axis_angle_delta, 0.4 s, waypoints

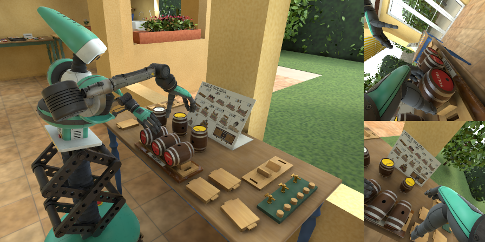R 323 -403 306, 0 0 -100, 100 0 0, 96, tips 15 -12 123, 21 106 124, 4 106 125, -13 107 122, -28 104 102. L 328 -170 113, 39 -30 -87, 1 95 -32, 85, tips 14 5 125, 22 -95 125, 5 -95 126, -12 -93 121, -27 -90 109. Base. Camera -247 -1112 712, 57 69 -44, 78 -63 2

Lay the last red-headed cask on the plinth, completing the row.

right position: 0.0 0.0 0.0
left position: -0.7 1.0 2.4; rotation: 0.95 -0.07 -0.30 0.1; gripper: 9.1; thumb: 0.0 0.2 -0.1; index: -0.1 -0.3 0.1; middle: 0.0 -0.8 0.0; ring: -0.1 -0.9 0.0; little: 0.0 -0.8 -0.3
base: 0.0 0.0 0.0
